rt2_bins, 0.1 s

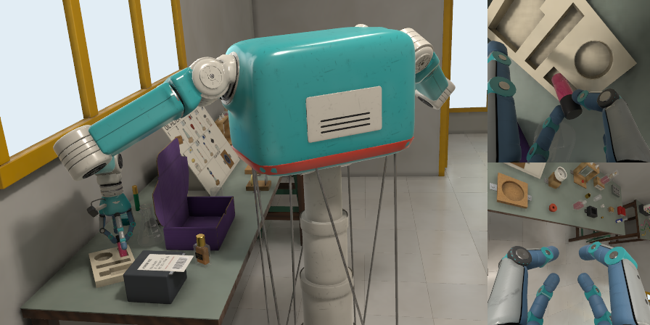R 526 -299 349, 74 15 -66, 32 -94 14, 36, tips 0 -24 123, 25 0 123, 0 25 123, -25 0 123. L 207 515 54, -11 1 -99, -2 100 1, 15, tips 0 15 123, 85 0 117, 0 -14 123, -75 0 122. Base. Camera -1189 592 685, 90 -29 -31, -33 -94 -8

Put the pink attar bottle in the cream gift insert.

0 128 128 128 128 128 128 182 128 128 128 128 128 128 128 128 128 128 128 128 131 128 126 128 119 128 255 128 128 128 128 128 128 128 128 128 128 128 128 128 128 128
